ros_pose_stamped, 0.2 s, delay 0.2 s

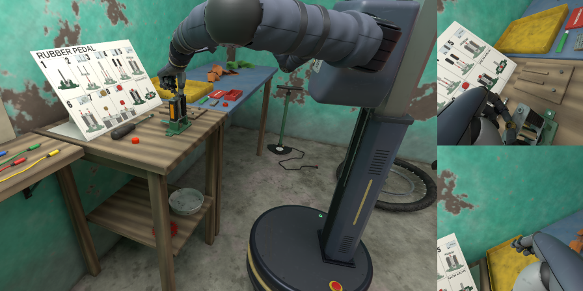R 511 -286 1089, 65 50 -57, 64 -76 7, 96, tips 15 -12 123, 21 106 124, 4 106 125, -13 107 122, -28 104 102. L 572 72 919, 1 0 -100, -71 70 -1, 4, tips 17 -33 107, 18 -58 108, 6 -45 62, -10 -43 56, -22 -41 51. Base. Camera 271 870 1190, 16 -86 -48, -98 -20 3
right_pose: {position: {x: 0.5112, y: -0.2862, z: 1.0894}, orientation: {x: -0.827, y: -0.319, z: -0.445, w: 0.129}}
right_gripper: {position: 0.0960}
right_thumb: {thumb_x: 0.0149, thumb_y: -0.0120, thumb_z: 0.1231}
right_index: {index_x: 0.0211, index_y: 0.1057, index_z: 0.1242}
right_middle: {middle_x: 0.0039, middle_y: 0.1063, middle_z: 0.1253}
right_ring: {ring_x: -0.0125, ring_y: 0.1067, ring_z: 0.1216}
right_little: {little_x: -0.0282, little_y: 0.1044, little_z: 0.1022}
left_pose: {position: {x: 0.5722, y: 0.0723, z: 0.9189}, orientation: {x: -0.388, y: 0.922, z: -0.003, w: 0.001}}
left_gripper: {position: 0.0039}
left_thumb: {thumb_x: 0.0174, thumb_y: -0.0328, thumb_z: 0.1067}
left_index: {index_x: 0.0183, index_y: -0.0585, index_z: 0.1076}
left_middle: {middle_x: 0.0061, middle_y: -0.0449, middle_z: 0.0622}
left_ring: {ring_x: -0.0099, ring_y: -0.0431, ring_z: 0.0559}
left_little: {little_x: -0.0218, little_y: -0.0414, little_z: 0.0512}
base: {forward: 0.0000, left: 0.0000, turn_left: 0.000}

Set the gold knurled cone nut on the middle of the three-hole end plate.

right_pose: {position: {x: 0.5116, y: -0.2862, z: 1.0891}, orientation: {x: -0.827, y: -0.319, z: -0.445, w: 0.129}}
left_pose: {position: {x: 0.5732, y: 0.0704, z: 0.9189}, orientation: {x: -0.179, y: 0.984, z: -0.002, w: 0.000}}
left_gripper: {position: 0.0000}
left_thumb: {thumb_x: 0.0172, thumb_y: -0.0374, thumb_z: 0.1049}
left_index: {index_x: 0.0195, index_y: -0.0521, index_z: 0.1045}
left_middle: {middle_x: 0.0061, middle_y: -0.0441, middle_z: 0.0628}
left_ring: {ring_x: -0.0101, ring_y: -0.0434, ring_z: 0.0556}
left_little: {little_x: -0.0212, little_y: -0.0406, little_z: 0.0520}
base: {forward: 0.0002, left: -0.0001, turn_left: 0.000}
